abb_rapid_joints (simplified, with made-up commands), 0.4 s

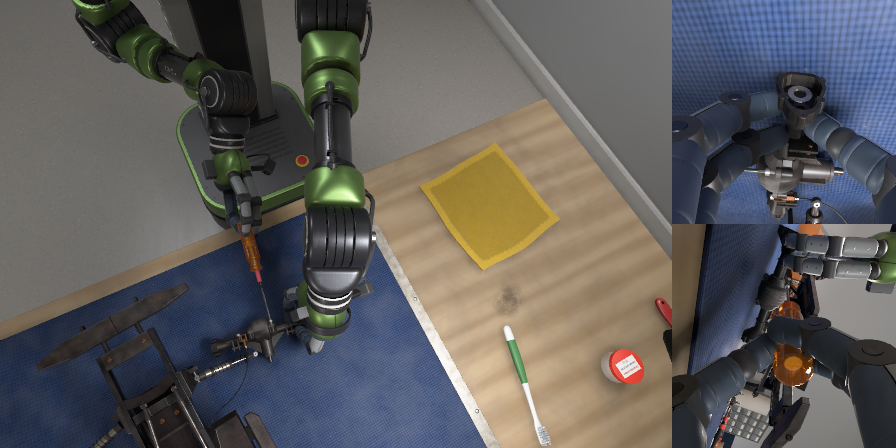R joints -24 -9 119 -39 -80 14, 578 -154 48, 98 -14 -11, 16 44 89, 1, tips 0 -10 144, 12 -1 143, -12 17 145. L joints -24 60 32 5 -56 -158, 745 -137 28, -15 -28 -95, 98 -14 -12, 9, tips 0 20 144, 12 -9 144, -12 -3 145. Torso joints 546. Camera 847 -165 722, -30 21 -93, 44 90 6
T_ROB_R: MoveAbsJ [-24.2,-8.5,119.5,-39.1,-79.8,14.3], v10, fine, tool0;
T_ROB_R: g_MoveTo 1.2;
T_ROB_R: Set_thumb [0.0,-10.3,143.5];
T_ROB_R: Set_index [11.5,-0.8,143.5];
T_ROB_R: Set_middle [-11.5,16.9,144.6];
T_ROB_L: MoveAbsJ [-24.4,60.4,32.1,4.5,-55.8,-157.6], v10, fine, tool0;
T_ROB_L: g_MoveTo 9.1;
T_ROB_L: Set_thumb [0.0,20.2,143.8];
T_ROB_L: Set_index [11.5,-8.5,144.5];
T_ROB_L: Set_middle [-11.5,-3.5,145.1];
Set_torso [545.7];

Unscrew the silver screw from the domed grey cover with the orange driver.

T_ROB_R: MoveAbsJ [-29.9,-7.6,108.2,-84.3,-79.2,-17.5], v500, fine, tool0;
T_ROB_R: g_MoveTo 0.0;
T_ROB_R: Set_thumb [0.0,17.4,126.8];
T_ROB_R: Set_index [11.5,-3.9,142.2];
T_ROB_R: Set_middle [-11.5,-23.1,118.7];
T_ROB_L: MoveAbsJ [-24.4,60.4,31.9,4.6,-55.7,-157.8], v10, fine, tool0;
T_ROB_L: g_MoveTo 0.0;
T_ROB_L: Set_thumb [0.0,-13.2,126.6];
T_ROB_L: Set_index [11.5,26.3,118.6];
T_ROB_L: Set_middle [-11.5,17.8,132.6];
